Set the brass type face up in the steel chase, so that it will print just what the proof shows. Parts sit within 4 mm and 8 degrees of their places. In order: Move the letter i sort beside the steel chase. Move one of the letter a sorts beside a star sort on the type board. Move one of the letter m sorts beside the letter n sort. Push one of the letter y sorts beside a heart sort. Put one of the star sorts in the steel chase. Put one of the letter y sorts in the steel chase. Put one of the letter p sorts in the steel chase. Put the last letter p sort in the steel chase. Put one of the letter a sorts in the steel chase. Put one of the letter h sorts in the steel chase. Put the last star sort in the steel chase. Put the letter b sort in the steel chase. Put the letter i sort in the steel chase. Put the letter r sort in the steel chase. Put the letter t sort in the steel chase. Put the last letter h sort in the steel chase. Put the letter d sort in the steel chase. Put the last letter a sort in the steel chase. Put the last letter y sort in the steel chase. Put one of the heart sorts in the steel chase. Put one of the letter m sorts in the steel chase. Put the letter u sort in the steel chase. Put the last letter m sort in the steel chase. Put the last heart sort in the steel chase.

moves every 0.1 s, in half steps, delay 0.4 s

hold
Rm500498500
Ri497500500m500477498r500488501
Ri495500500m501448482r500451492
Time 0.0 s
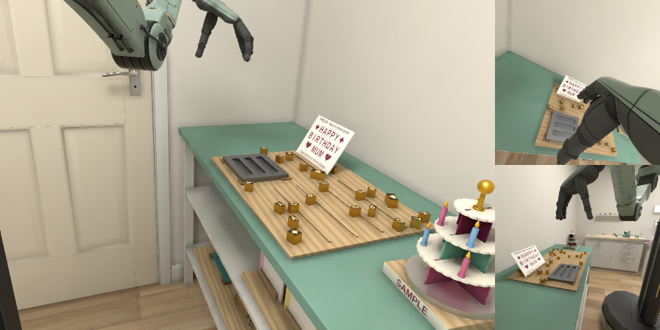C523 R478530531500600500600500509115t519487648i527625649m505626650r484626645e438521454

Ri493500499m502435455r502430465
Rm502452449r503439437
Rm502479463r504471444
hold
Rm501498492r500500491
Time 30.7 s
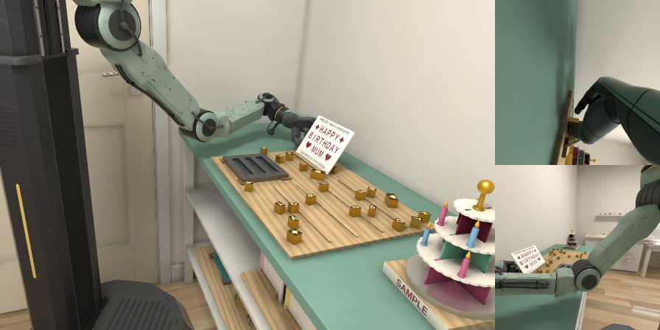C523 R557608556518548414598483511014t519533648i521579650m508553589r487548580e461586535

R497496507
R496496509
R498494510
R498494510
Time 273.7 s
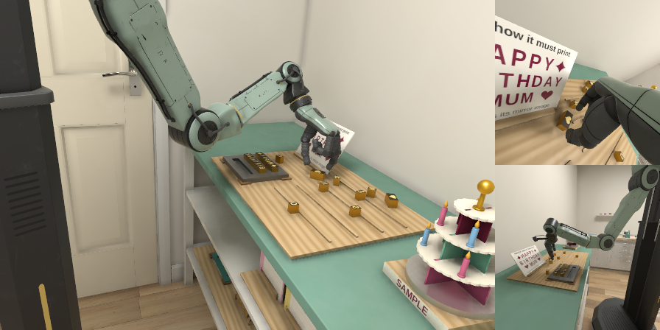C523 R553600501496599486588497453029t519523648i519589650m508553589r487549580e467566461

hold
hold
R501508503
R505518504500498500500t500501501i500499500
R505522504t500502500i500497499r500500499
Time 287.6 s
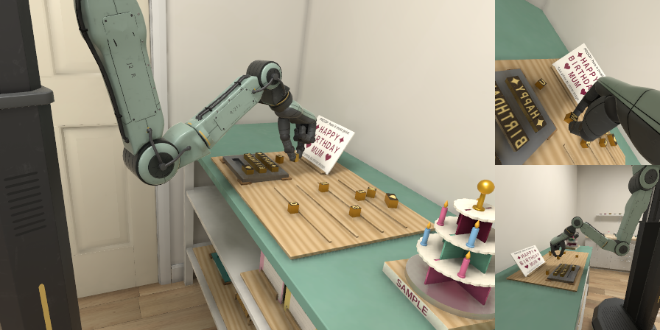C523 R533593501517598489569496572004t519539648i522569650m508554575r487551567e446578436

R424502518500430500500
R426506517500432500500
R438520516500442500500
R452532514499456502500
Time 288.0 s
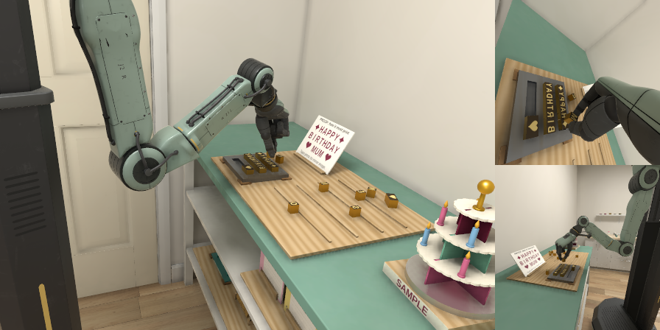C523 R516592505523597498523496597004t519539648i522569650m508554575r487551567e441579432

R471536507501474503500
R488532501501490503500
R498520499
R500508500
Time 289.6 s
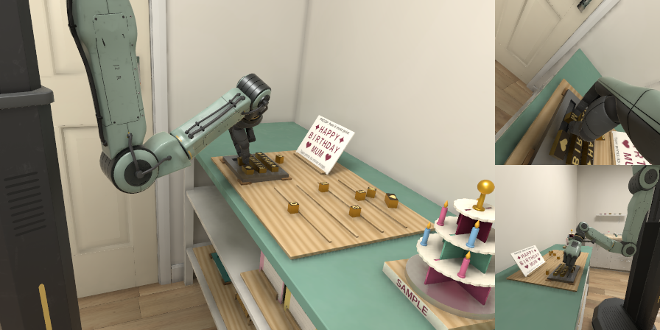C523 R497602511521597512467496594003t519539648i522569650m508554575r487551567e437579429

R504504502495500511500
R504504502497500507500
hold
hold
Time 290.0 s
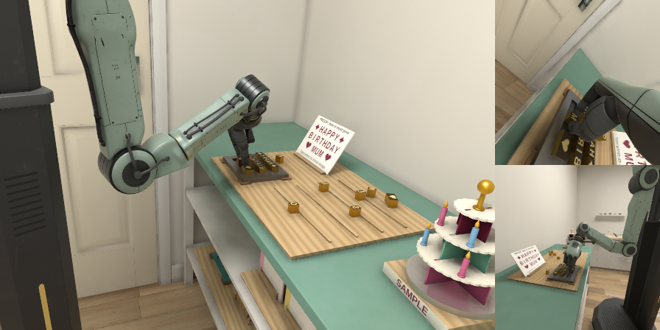C523 R497603510519598511467496594003t519539648i522569650m508554575r487551567e438579430

hold
Rt501505499i501496499
Rt501500500i500499500
Rt500499500i500501500
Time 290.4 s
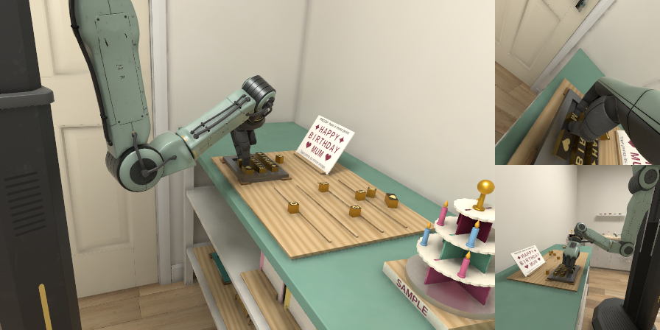C523 R498604511515599509467496594003t519539648i522569650m508554575r487551567e440579431

hold
Rt500499500i500501500
Ri500501500
Rt500498500i500502500
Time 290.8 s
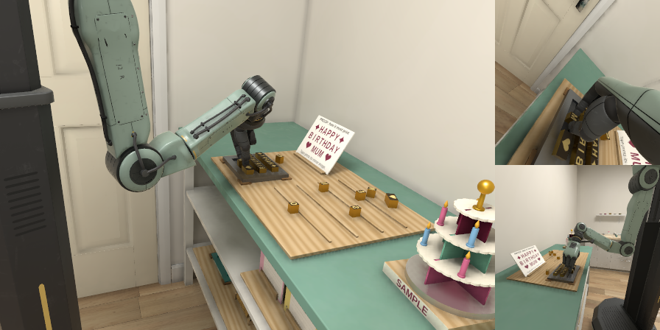C523 R498604511515598509467496594005t520538648i522570650m508554575r487551567e440579431

Rt500499500
Rm500500501r500499501
Ri499503500m500499506r500498506
Rt500501500m500498508
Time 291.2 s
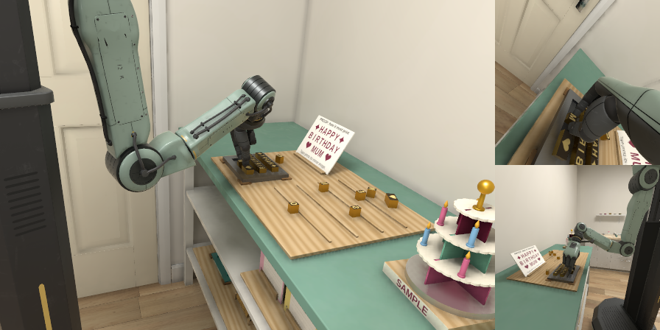C523 R497603511515598509467496594007t520537648i522571650m508554575r487551567e440579431

R501498498m500497507r500499506
Ri500501500m500499506r500499507
R500498500m499500506r500499506
Rm499502504
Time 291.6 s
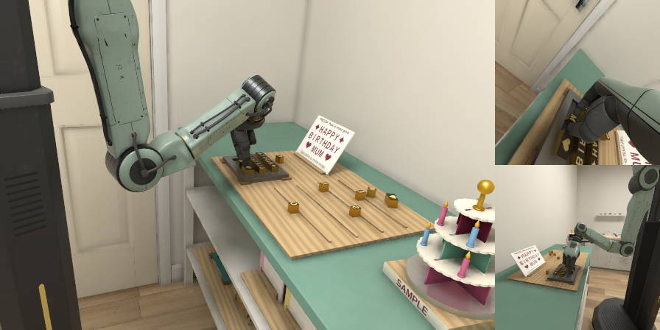C523 R497603511515598509467496594009t520536648i521574650m508554579r487550570e440579431

Rm500500503r500500502
Rm500500502
R500494500
R500482500
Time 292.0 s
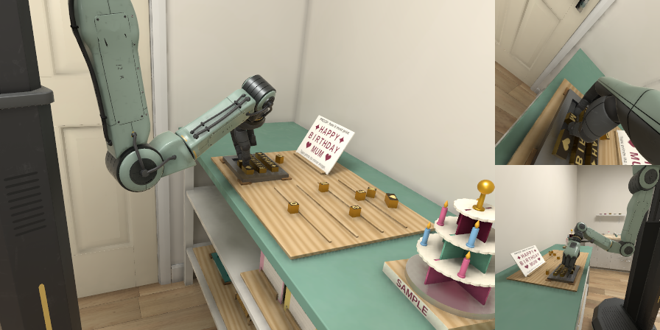C523 R498603510515598509467496594008t520537648i521576650m508552587r487548578e440579431

R508468506500498500500
R520456513501494498500
R545462527502486496500t500496500i499504500
R574482544502476495500t500494500i499506500
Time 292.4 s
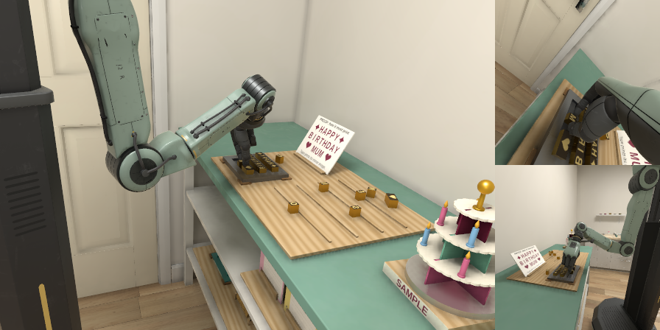C523 R497602510515599509467496594008t520537648i521576650m508552590r487548579e440579431

R591496556503468493500
R596502560504468491500
R584510553506472492500
R562520537505478494500
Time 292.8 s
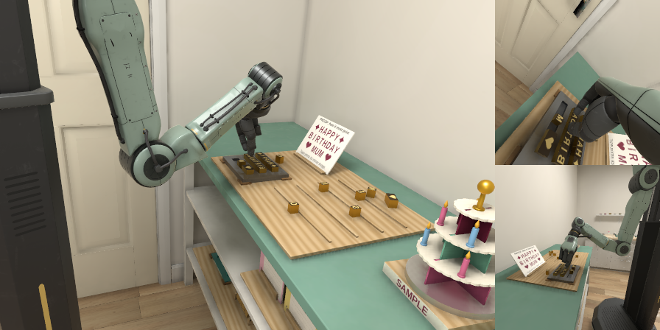C523 R505594515516598511459496591011t520535648i521577650m508552590r487548579e453576440

R537524521504488495500
R514522508502496496500
R502516501
R498508499501500498500
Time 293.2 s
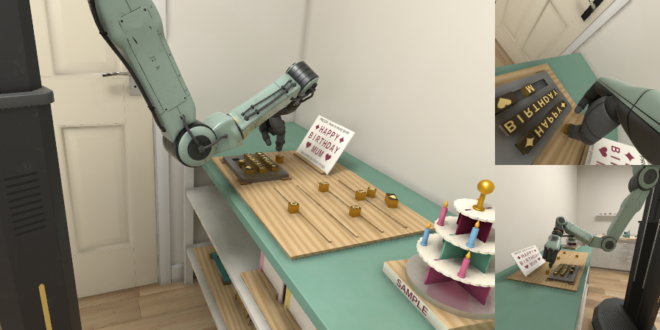C523 R524596528518597518439496579017t519531648i520581650m508552590r487548579e471568451

hold
hold
R498510499t500501500i500499500
R496522498t500502500i500498500
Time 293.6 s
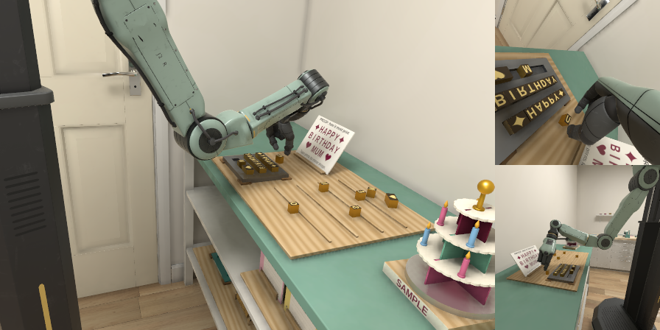C523 R527600530519596520436497577017t519531648i520581650m508552590r487548579e471568452

R495526498t500503500i500497500m500500499
R497524497t501507499i501493499m500500497r500500497
R499516497t500502500i500497500m500501500r500500501
R498508499t500503500i501495500m500500501r500500501
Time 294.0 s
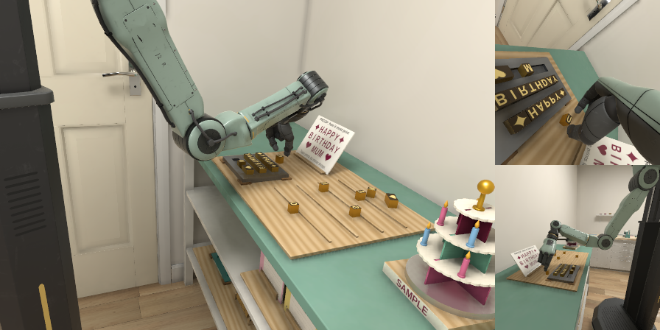C523 R527602529519596520436497577016t519531648i520581650m508552590r487548579e470568451

Rt499502501i499501501
Ri500501500
Rt500501500i500497499
Rt501504498i501492498m500500498r500500498
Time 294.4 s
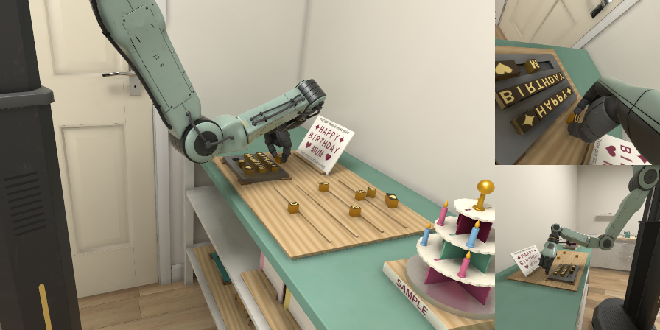C523 R527606529519596520436497577010t520536648i521576650m508553588r487548579e469569450

Rt501507497i502489497m500500496r500500496
Rt501509497
R500498500t501510498m500500496r500500496
R500486500m500500496r500500497
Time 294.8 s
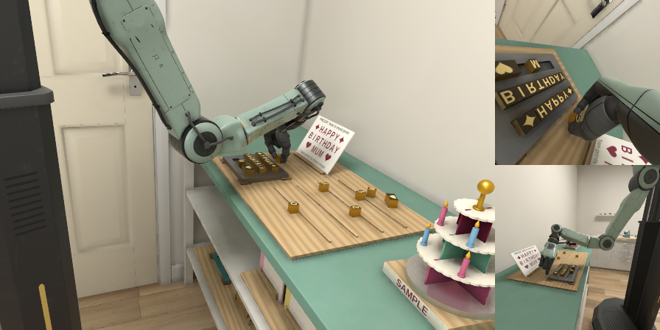C523 R526606529519596520436497577008t519537649i521576650m508552590r487548580e469569450

R498472499500502500500m500500496r500500497
R493456497500512500500m500500496r500500497
R484446493502526501500
R470456489502546501500m500500496r500501497
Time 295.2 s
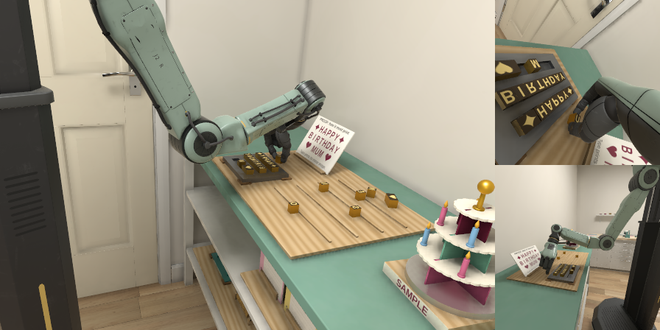C523 R526606529519596520436497577007t520537648i522573650m508552585r487548575e469569450

R461474485504562502500
R456488485504568502500m500500497r500501497
R456496485504568502500m500501498r500501498
R459498484504566500500
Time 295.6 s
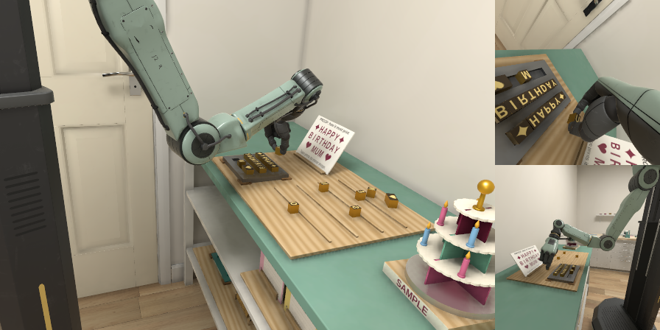C523 R525597528521596519444496583007t520537648i522574650m508553581r487549572e467570449

R461498485503564499500m500501499r500502499
R463498485503562499500
R465498486503558499500
R465498486503558499500
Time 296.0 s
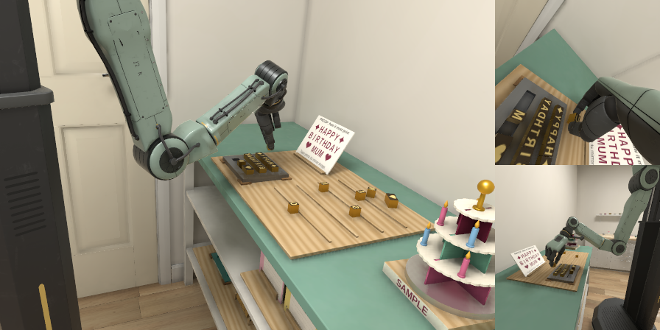C523 R515594524527596507498493600007t520537648i522574650m508553577r487550568e445578437

R465498486503558497500
R465498486502560496500
R465500486501564498500
R466504487501562498500
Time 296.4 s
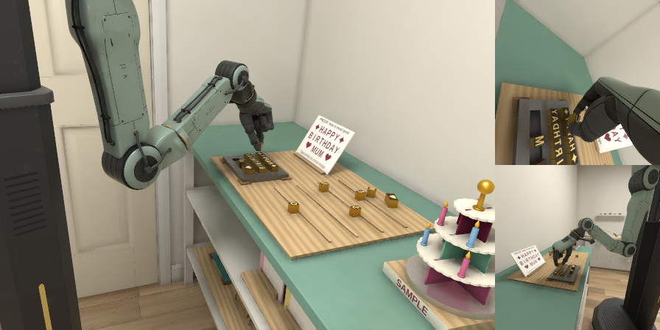C523 R507593520528596496543491590007t520537648i522574650m508554576r487552568e436579431

R468518488501556498500
R476532489499544497500
R487536494498524499500
R496530498
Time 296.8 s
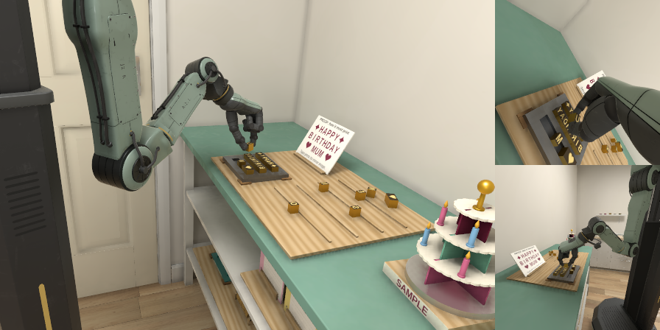C523 R499593516526596486579487560007t520537648i522574650m508554576r487552568e434579432

R500520500499502502500
R500508500
R500502500
hold
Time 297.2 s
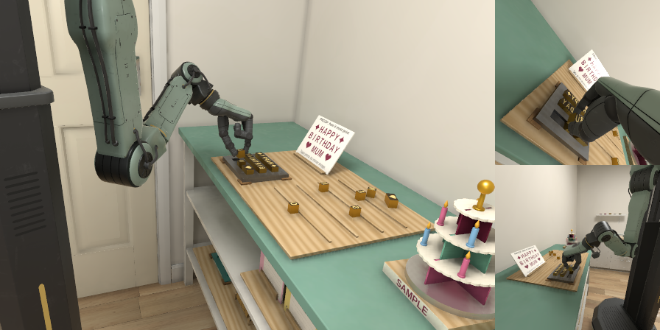C523 R494599514523595480592486537007t520537648i522574650m508554576r487552568e434579433

hold
R497502503498504499500
R496504505497510501500
R496506505498508499500
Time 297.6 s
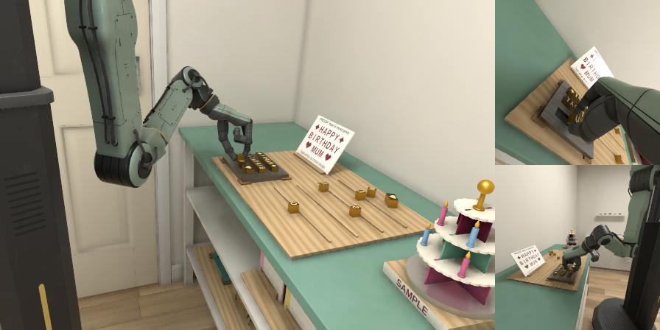C523 R494601514522595479592487537007t520537648i522574650m508554576r487552568e434579433

R497508501
R498504499
R497500497
R498502499498500505500
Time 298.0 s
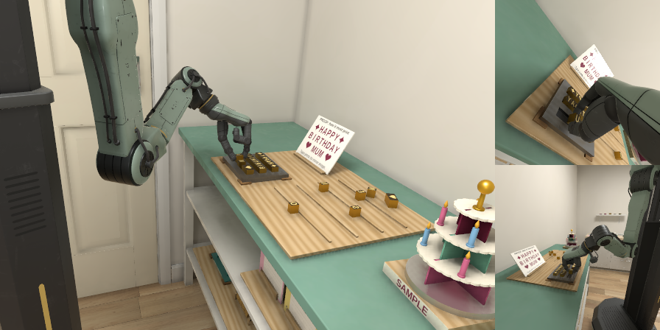C523 R494602515521595477594487533007t520537648i522574650m508554576r487552568e434579435

R503504499498498510500
R507504494498498510500t502507498i501490498
R508504486498500505500
R508502482
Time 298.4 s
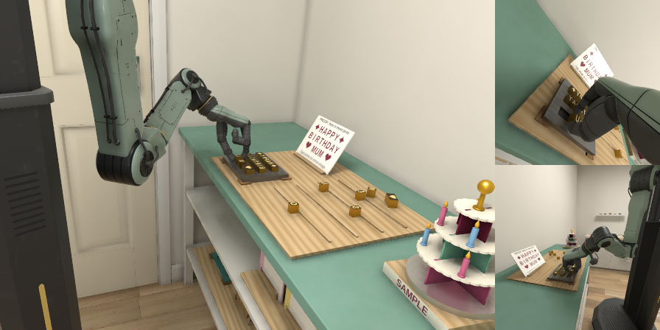C523 R493603514520595476594488533007t520538648i522575650m508554576r487552568e434579435

R507500479
R505500480
R505500485499500502500
R502500490
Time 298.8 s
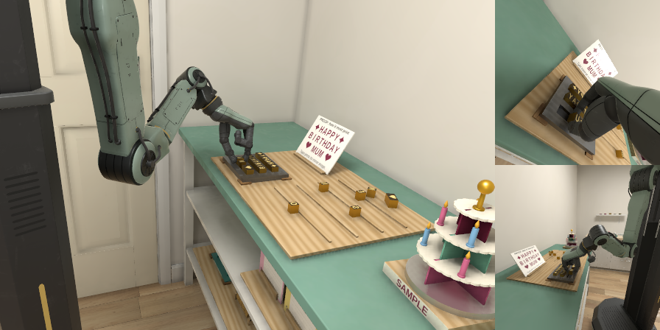C523 R495603512516596475594493533007t521538648i521575650m508554576r487552568e435579435

R500500496
R499500497
hold
hold
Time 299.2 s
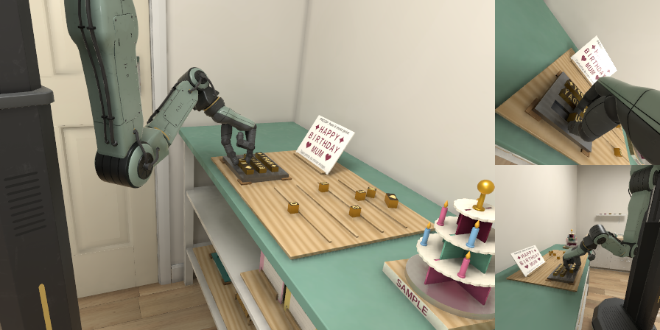C523 R496603509516596475594493533007t521538648i521575651m508554576r487552568e434579433

hold
Rt500504499i501495498
Rt499500500i500499500
Rt500499500i500501500
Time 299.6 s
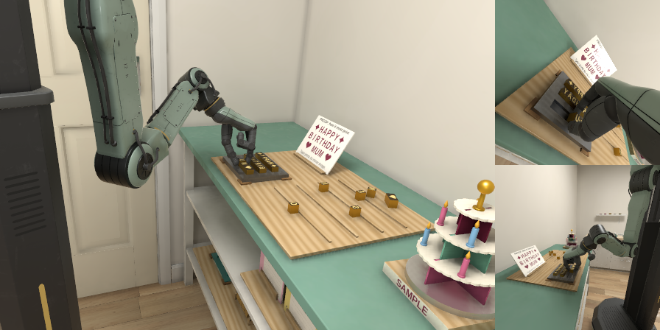C523 R496603509516596475594493533007t521538648i521575651m508554576r487552568e434579432

hold
Rt501499500i500500499
Rt501498500i500501500
Rt501497500i500502500
hold
Rt500497500
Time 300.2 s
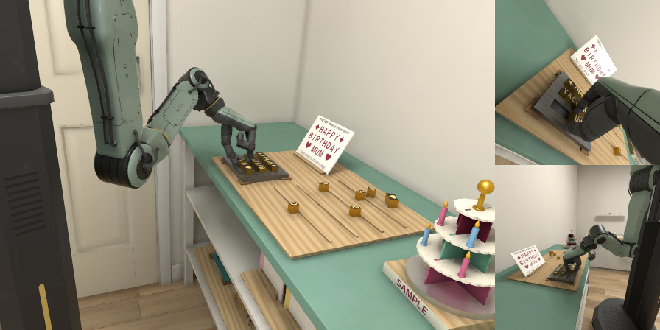C523 R496603509516596475594494533009t521537648i521577651m508554576r487552568e434579432

R498500499
R498498499i499500500
hold
Rt500501500
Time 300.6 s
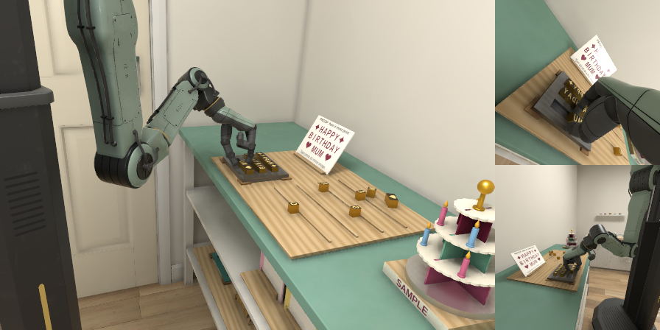C523 R496603509515596475594494533012t521535648i521578651m508554576r487552568e434579432

Rt500502500i500499500
hold
R500494500t500502500
R500482500
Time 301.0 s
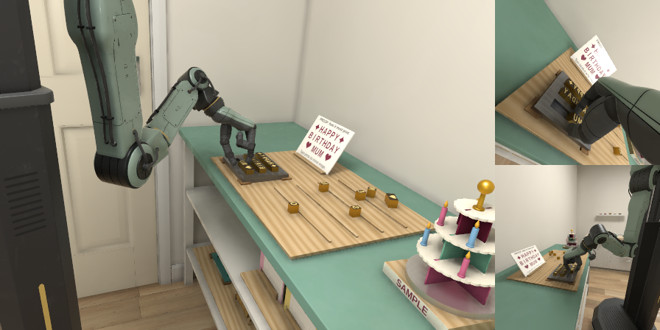C523 R496603508516596475594494533014t521533648i520579651m508554576r487552568e434579432

R511470496498494499500
R526462490498480499500t499499500m500499505r500498504
R545466483496466500500t499497500i500502499r500499506
R562478475495454498500t499496500m500499509r500499506
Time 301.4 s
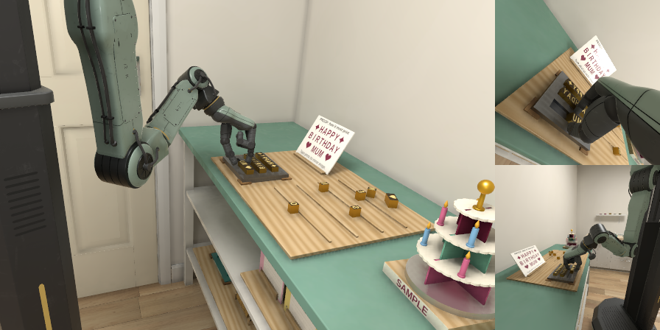C523 R496601509516596475594493533011t521536648i520579651m508554576r487552568e434579433

R570488472495448496500r500499507
R570496472495450496500t499499500m500501505
R567500473495452496500m500500503r500498505
R564502474495452496500m500500503
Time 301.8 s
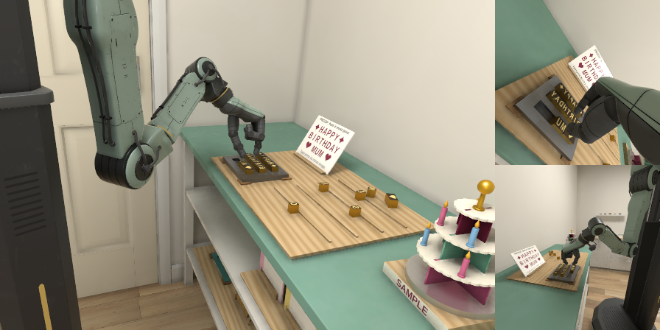C523 R506594505522595477583494555013t521534648i521580650m508552582r487550573e435579430

R562502473498452495500
R562502473498452495500m500500502
R565502472499452493500
R567502473499452493500
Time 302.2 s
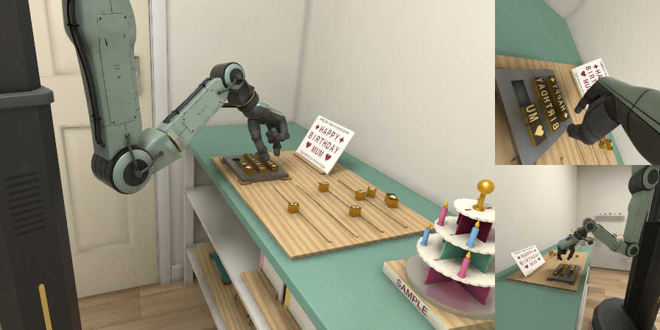C523 R519594500531593482560495580015t520532648i521581650m508553587r487548579e434580428

R570502472498450495500
R573502469498446495500
R578500467499444493500
R581500466500444491500
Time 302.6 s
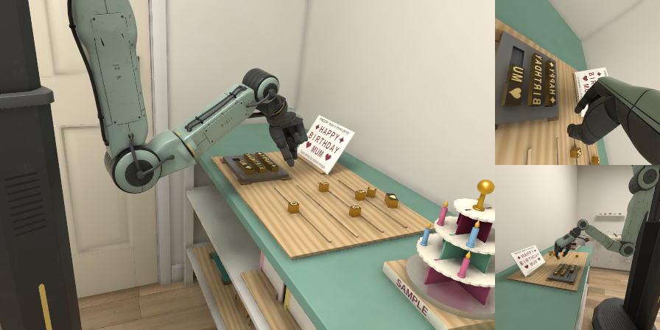C523 R536594494540592496522495597015t520532648i521581650m508552589r487548580e442579430

R576502466501446494500
R573502469501448494500
R568500471501452494500
R560500474500458496500
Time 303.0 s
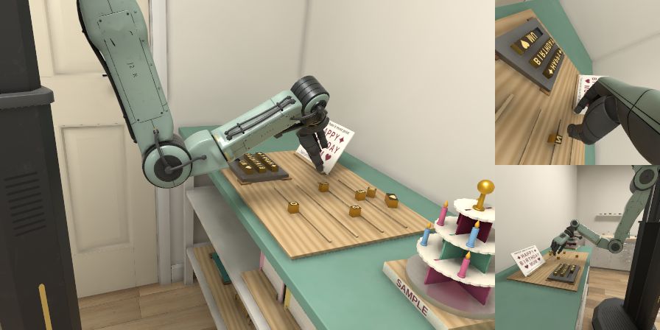C523 R553595488543589513480495598015t520532648i521581650m508552589r487548580e462575432

R556502477502462496500
R554502478502464496500
R547504479502468496500
R540506483502472496500
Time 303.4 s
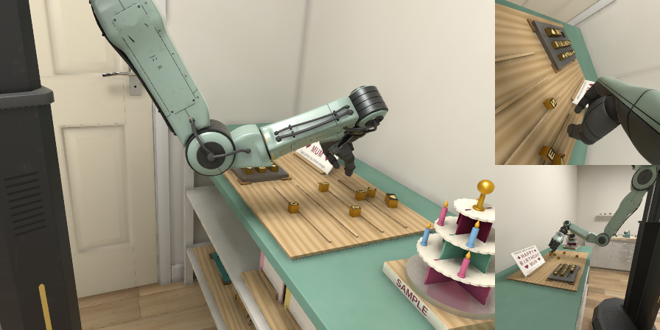C523 R568595482539587530445496584015t520532648i521581650m508552589r487548580e484565432

R538508484501474498500
R533510484499478497500
R526516485499482497500
R518518490501488498500
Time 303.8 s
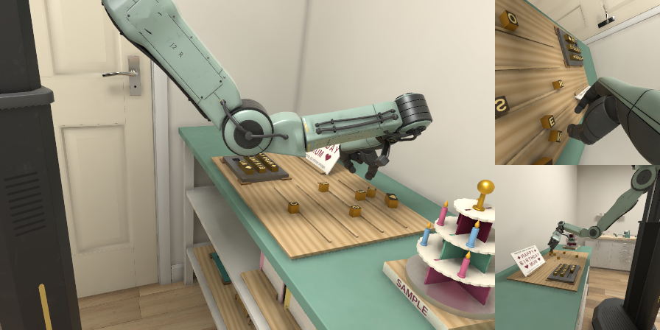C523 R579596479532585541426496567015t520532648i521581650m508552589r487548580e501552431

R509514495500494500500
R501510498
hold
R500502500
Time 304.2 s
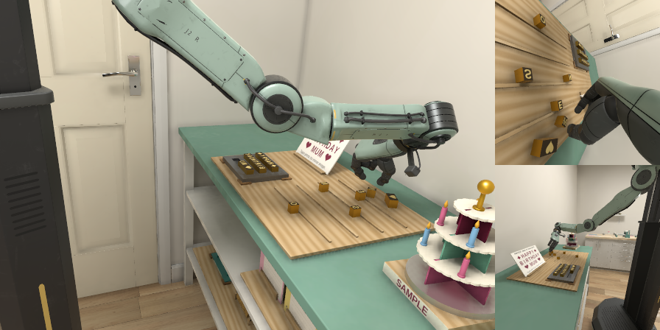C523 R585599476527584546417496555015t520532648i521581650m508552589r487548580e512540430

hold
R500500500
hold
hold
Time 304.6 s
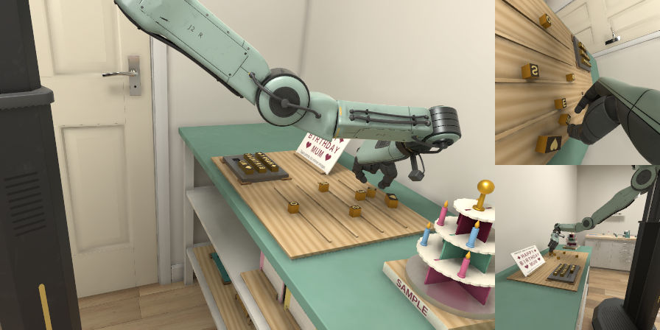C523 R585600476526585546416496554015t520532648i521581650m508552589r487548580e513539430

R500506500
R503514499500502500500t500499500i500501500
R502520496i499500500
R500524496t500503499i500496499m500500499r500501499
R499520497t500501500i500499500m500500501r500501500
